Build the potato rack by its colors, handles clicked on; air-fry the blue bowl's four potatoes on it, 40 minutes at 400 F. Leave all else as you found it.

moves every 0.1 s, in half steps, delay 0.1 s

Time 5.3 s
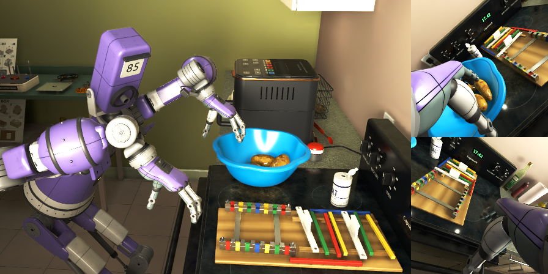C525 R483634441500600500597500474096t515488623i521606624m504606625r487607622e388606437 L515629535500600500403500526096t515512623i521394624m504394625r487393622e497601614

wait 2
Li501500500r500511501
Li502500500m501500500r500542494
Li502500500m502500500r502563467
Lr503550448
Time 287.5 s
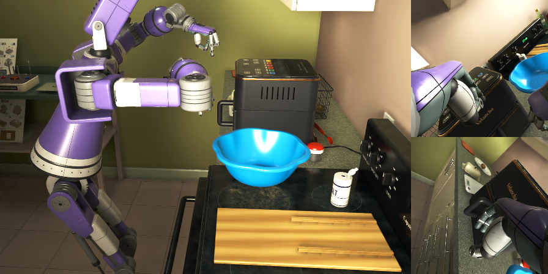C525 R500635610519598498554491584037t515521624i524572625m507573625r490540566e495587516 L507585637534593485415537537000t521456580i517452625m506456574r490460566e418577699

hold
hold
hold
hold
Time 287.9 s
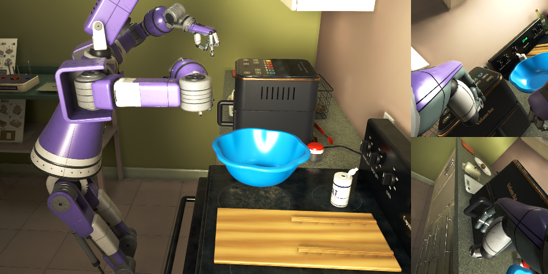C525 R500635610519598498554491584037t515521624i524572625m507573625r490540566e495587516 L507585637534593485415537537000t521456580i517452625m506456574r490460566e418577699

hold
hold
hold
hold
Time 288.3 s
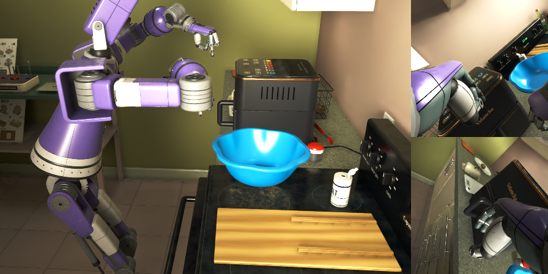C525 R500635610519598498554491584037t515521624i524572625m507573625r490540566e495587516 L507585637534593485415537537000t521456580i517452625m506456574r490460566e418577699

hold
hold
hold
hold
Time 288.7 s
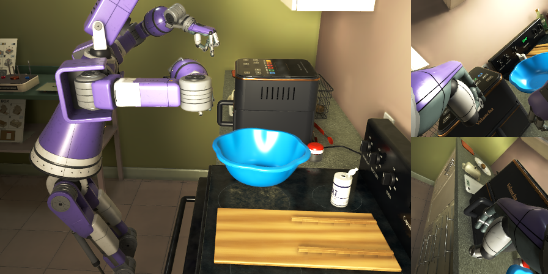C525 R500635610519598498554491584037t515521624i524572625m507573625r490540566e495587516 L507585637534593485415537537000t521456580i517452625m506456574r490460566e418577699

hold
hold
hold
hold
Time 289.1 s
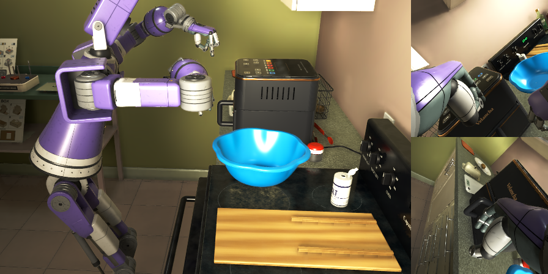C525 R500635610519598498554491584037t515521624i524572625m507573625r490540566e495587516 L507585637534593485415537537000t521456580i517452625m506456574r490460566e418577699

hold
hold
hold
hold
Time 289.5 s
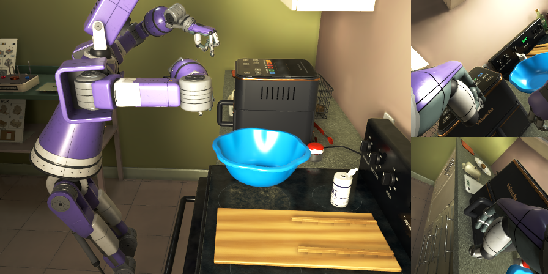C525 R500635610519598498554491584037t515521624i524572625m507573625r490540566e495587516 L507585637534593485415537537000t521456580i517452625m506456574r490460566e418577699

hold
hold
hold
hold
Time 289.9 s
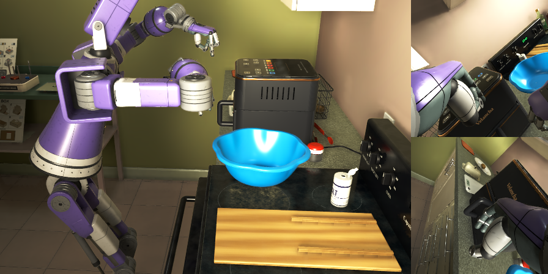C525 R500635610519598498554491584037t515521624i524572625m507573625r490540566e495587516 L507585637534593485415537537000t521456580i517452625m506456574r490460566e418577699

hold
hold
hold
hold
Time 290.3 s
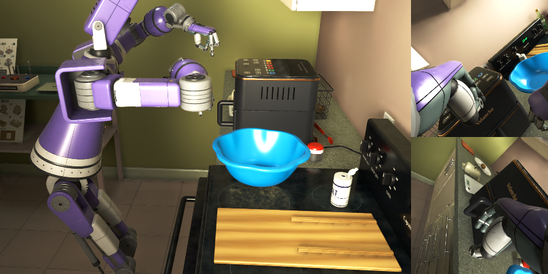C525 R500635610519598498554491584037t515521624i524572625m507573625r490540566e495587516 L507585637534593485415537537000t521456580i517452625m506456574r490460566e418577699

hold
hold
hold
hold
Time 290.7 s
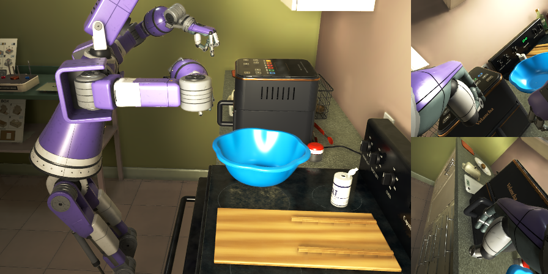C525 R500635610519598498554491584037t515521624i524572625m507573625r490540566e495587516 L507585637534593485415537537000t521456580i517452625m506456574r490460566e418577699

hold
hold
hold
hold
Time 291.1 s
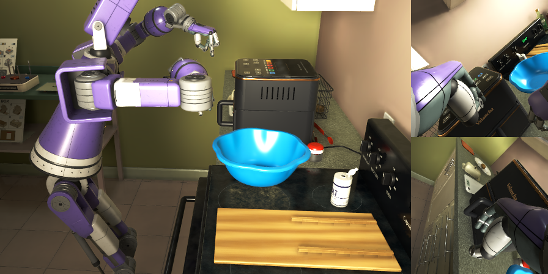C525 R500635610519598498554491584037t515521624i524572625m507573625r490540566e495587516 L507585637534593485415537537000t521456580i517452625m506456574r490460566e418577699

hold
hold
hold
hold
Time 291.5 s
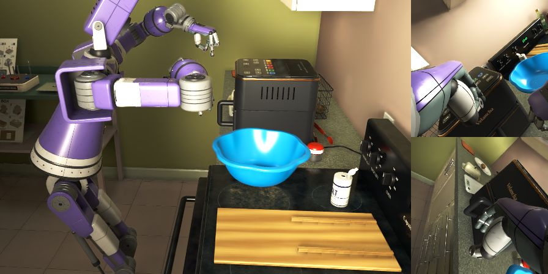C525 R500635610519598498554491584037t515521624i524572625m507573625r490540566e495587516 L507585637534593485415537537000t521456580i517452625m506456574r490460566e418577699

hold
hold
hold
hold
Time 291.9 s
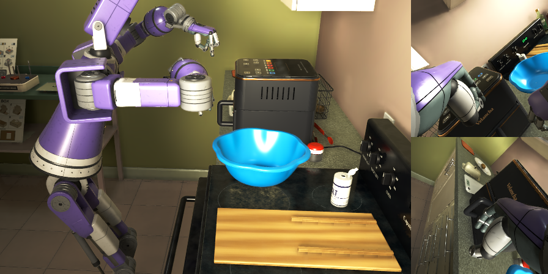C525 R500635610519598498554491584037t515521624i524572625m507573625r490540566e495587516 L507585637534593485415537537000t521456580i517452625m506456574r490460566e418577699

hold
hold
hold
hold
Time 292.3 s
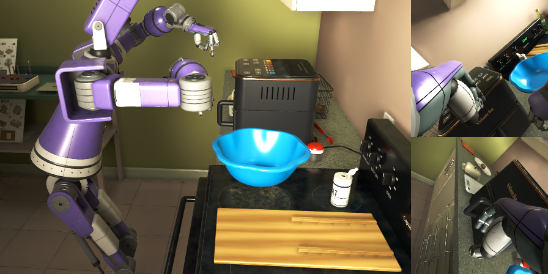C525 R500635610519598498554491584037t515521624i524572625m507573625r490540566e495587516 L507585637534593485415537537000t521456580i517452625m506456574r490460566e418577699

hold
hold
hold
hold
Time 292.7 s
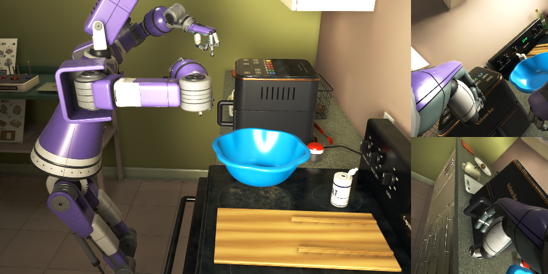C525 R500635610519598498554491584037t515521624i524572625m507573625r490540566e495587516 L507585637534593485415537537000t521456580i517452625m506456574r490460566e418577699

hold
hold
hold
hold
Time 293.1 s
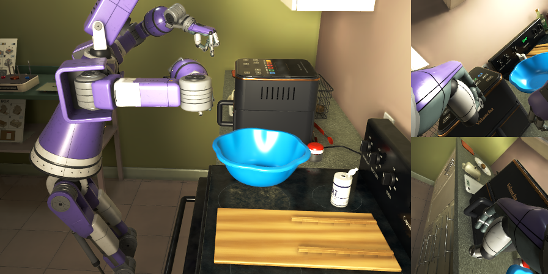C525 R500635610519598498554491584037t515521624i524572625m507573625r490540566e495587516 L507585637534593485415537537000t521456580i517452625m506456574r490460566e418577699

hold
hold
hold
hold
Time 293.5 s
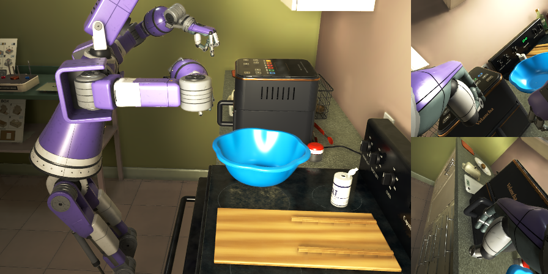C525 R500635610519598498554491584037t515521624i524572625m507573625r490540566e495587516 L507585637534593485415537537000t521456580i517452625m506456574r490460566e418577699

hold
hold
hold
hold
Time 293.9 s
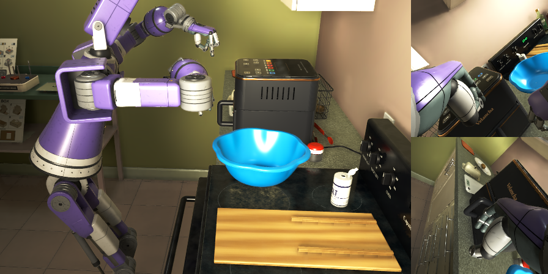C525 R500635610519598498554491584037t515521624i524572625m507573625r490540566e495587516 L507585637534593485415537537000t521456580i517452625m506456574r490460566e418577699

hold
hold
hold
hold
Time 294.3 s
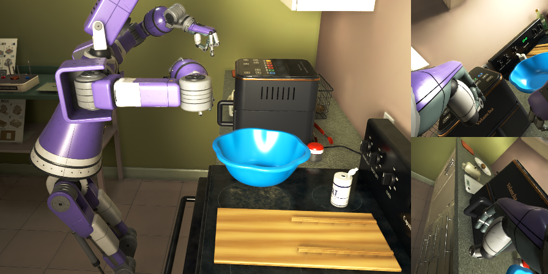C525 R500635610519598498554491584037t515521624i524572625m507573625r490540566e495587516 L507585637534593485415537537000t521456580i517452625m506456574r490460566e418577699

hold
hold
hold
hold
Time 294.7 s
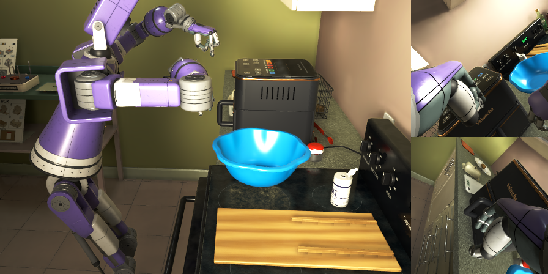C525 R500635610519598498554491584037t515521624i524572625m507573625r490540566e495587516 L507585637534593485415537537000t521456580i517452625m506456574r490460566e418577699

hold
hold
hold
hold
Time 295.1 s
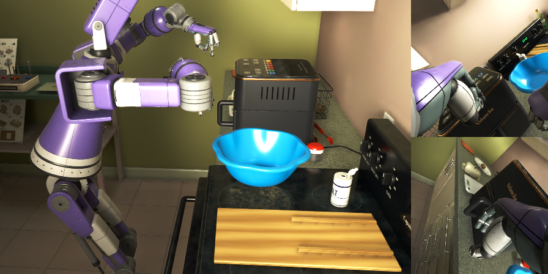C525 R500635610519598498554491584037t515521624i524572625m507573625r490540566e495587516 L507585637534593485415537537000t521456580i517452625m506456574r490460566e418577699

hold
hold
hold
hold
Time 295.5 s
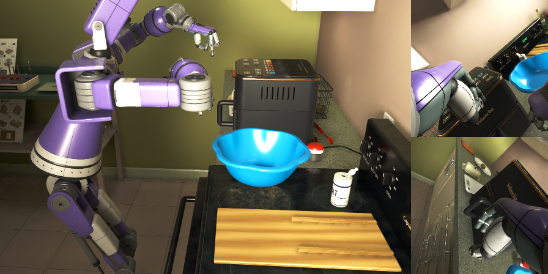C525 R500635610519598498554491584037t515521624i524572625m507573625r490540566e495587516 L507585637534593485415537537000t521456580i517452625m506456574r490460566e418577699

hold
hold
hold
hold
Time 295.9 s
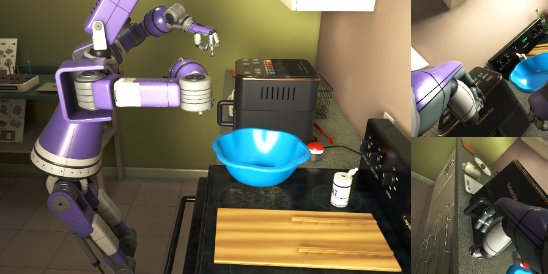C525 R500635610519598498554491584037t515521624i524572625m507573625r490540566e495587516 L507585637534593485415537537000t521456580i517452625m506456574r490460566e418577699

hold
hold
hold
hold
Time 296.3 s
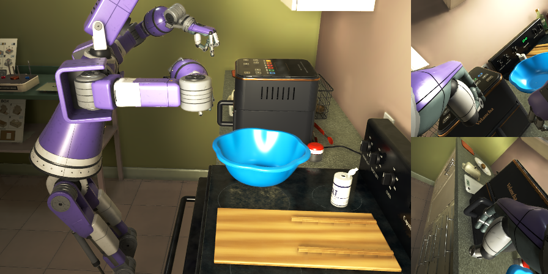C525 R500635610519598498554491584037t515521624i524572625m507573625r490540566e495587516 L507585637534593485415537537000t521456580i517452625m506456574r490460566e418577699

hold
hold
hold
hold
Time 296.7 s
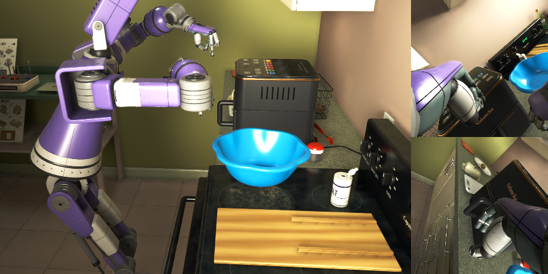C525 R500635610519598498554491584037t515521624i524572625m507573625r490540566e495587516 L507585637534593485415537537000t521456580i517452625m506456574r490460566e418577699

hold
hold
hold
hold
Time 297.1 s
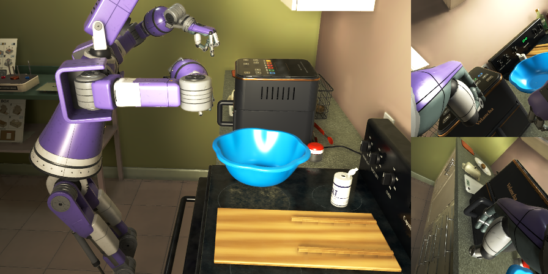C525 R500635610519598498554491584037t515521624i524572625m507573625r490540566e495587516 L507585637534593485415537537000t521456580i517452625m506456574r490460566e418577699

hold
hold
hold
hold
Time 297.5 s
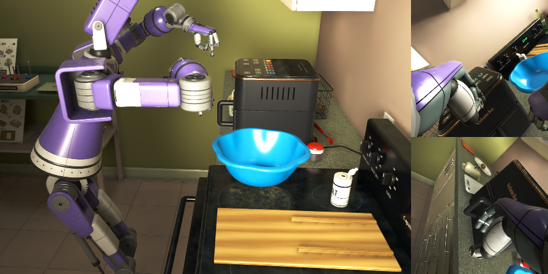C525 R500635610519598498554491584037t515521624i524572625m507573625r490540566e495587516 L507585637534593485415537537000t521456580i517452625m506456574r490460566e418577699

hold
hold
hold
hold
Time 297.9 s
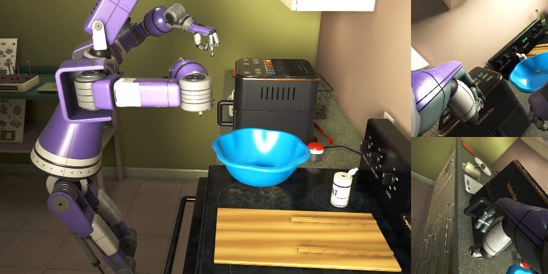C525 R500635610519598498554491584037t515521624i524572625m507573625r490540566e495587516 L507585637534593485415537537000t521456580i517452625m506456574r490460566e418577699

hold
hold
hold
hold
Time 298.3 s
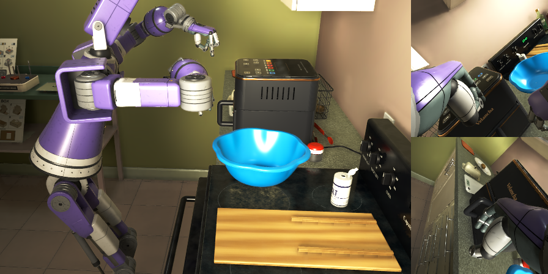C525 R500635610519598498554491584037t515521624i524572625m507573625r490540566e495587516 L507585637534593485415537537000t521456580i517452625m506456574r490460566e418577699

hold
hold
hold
hold
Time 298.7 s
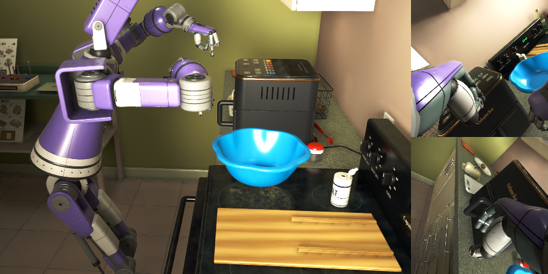C525 R500635610519598498554491584037t515521624i524572625m507573625r490540566e495587516 L507585637534593485415537537000t521456580i517452625m506456574r490460566e418577699

hold
hold
hold
hold
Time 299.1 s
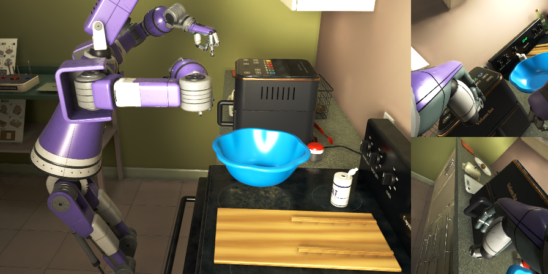C525 R500635610519598498554491584037t515521624i524572625m507573625r490540566e495587516 L507585637534593485415537537000t521456580i517452625m506456574r490460566e418577699

hold
hold
hold
hold
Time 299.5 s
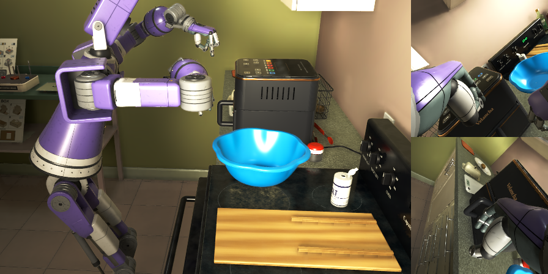C525 R500635610519598498554491584037t515521624i524572625m507573625r490540566e495587516 L507585637534593485415537537000t521456580i517452625m506456574r490460566e418577699

hold
hold
hold
hold
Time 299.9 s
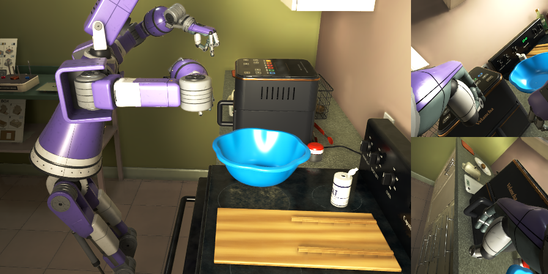C525 R500635610519598498554491584037t515521624i524572625m507573625r490540566e495587516 L507585637534593485415537537000t521456580i517452625m506456574r490460566e418577699

hold
hold
hold
hold
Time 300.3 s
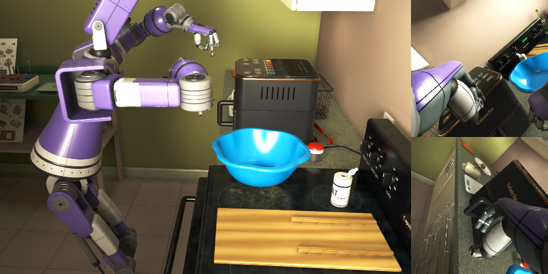C525 R500635610519598498554491584037t515521624i524572625m507573625r490540566e495587516 L507585637534593485415537537000t521456580i517452625m506456574r490460566e418577699

hold
hold
hold
hold
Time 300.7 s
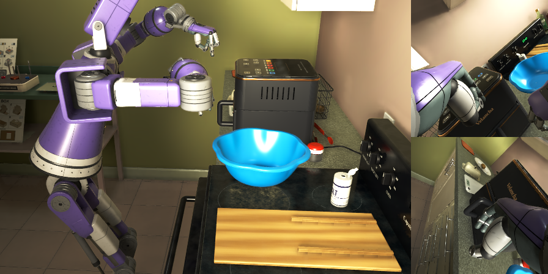C525 R500635610519598498554491584037t515521624i524572625m507573625r490540566e495587516 L507585637534593485415537537000t521456580i517452625m506456574r490460566e418577699

hold
hold
hold
hold
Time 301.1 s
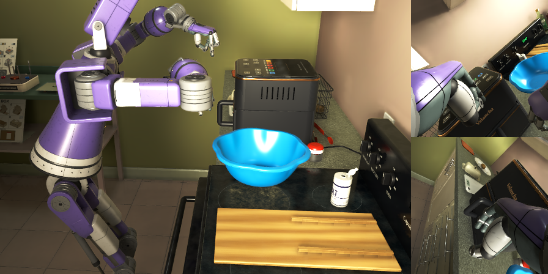C525 R500635610519598498554491584037t515521624i524572625m507573625r490540566e495587516 L507585637534593485415537537000t521456580i517452625m506456574r490460566e418577699

hold
hold
hold
hold
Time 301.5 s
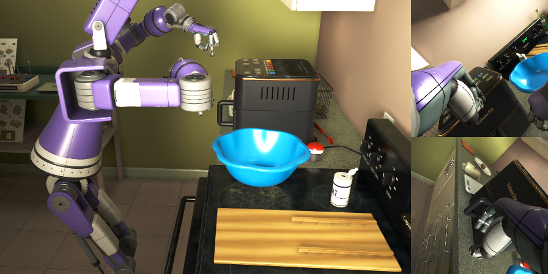C525 R500635610519598498554491584037t515521624i524572625m507573625r490540566e495587516 L507585637534593485415537537000t521456580i517452625m506456574r490460566e418577699

hold
hold
hold
hold
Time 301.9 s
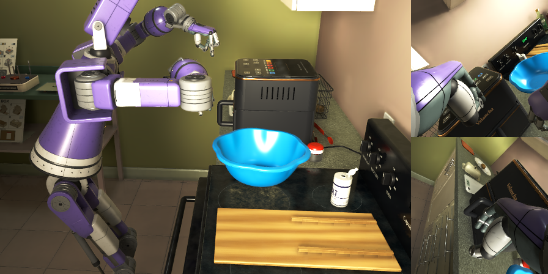C525 R500635610519598498554491584037t515521624i524572625m507573625r490540566e495587516 L507585637534593485415537537000t521456580i517452625m506456574r490460566e418577699

hold
hold
hold
hold
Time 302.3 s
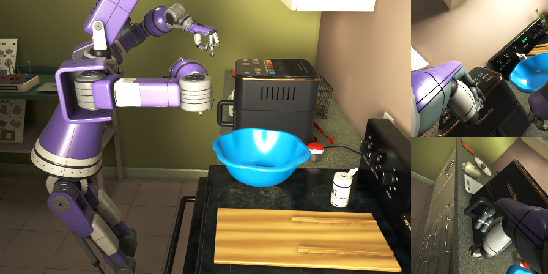C525 R500635610519598498554491584037t515521624i524572625m507573625r490540566e495587516 L507585637534593485415537537000t521456580i517452625m506456574r490460566e418577699

hold
hold
hold
hold
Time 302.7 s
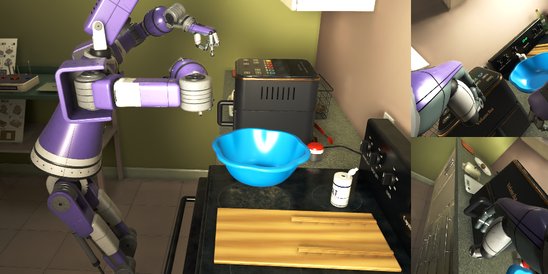C525 R500635610519598498554491584037t515521624i524572625m507573625r490540566e495587516 L507585637534593485415537537000t521456580i517452625m506456574r490460566e418577699

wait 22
Lt500500508i499492502m500500504r500500501
Lt498508529i499473504m499495522r500502513
Lt496532542i501460503m498472544r499490539
Lt495550533i503452498m498449543r498453553
Lt497544514m499450526r498436539
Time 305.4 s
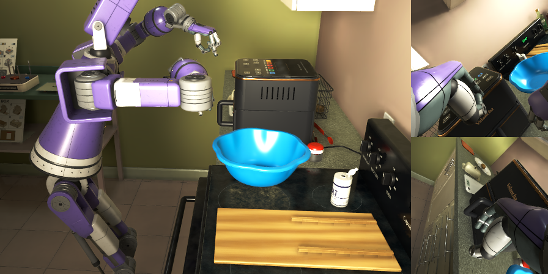C525 R500635610519598498554491584037t515521624i524572625m507573625r490540566e495587516 L507585637534593485415537537047t517485624i518415629m504430619r489448608e418577699

Lt498527500i503479496m500471507r499453516
Lt499511497m500483500r500478500
Lr500489498
hold
